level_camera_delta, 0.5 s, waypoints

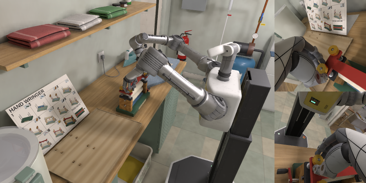R 78 688 1312, 0 100 0, 58 0 -82, 23, tips 15 30 134, 26 69 136, 7 70 135, -11 43 71. L -27 688 1086, 0 100 0, 82 0 57, 23, tips 15 -30 134, 25 -70 135, 7 -70 135, -11 -43 71. Base. Camera 1747, 1 54 84, 100 -3 0

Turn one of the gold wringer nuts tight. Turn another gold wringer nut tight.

R500500500500519500482t502520494i498489497m499491497r500500497 L500501501500518500482t501486496i499507499m499507498r500500497 B500500500
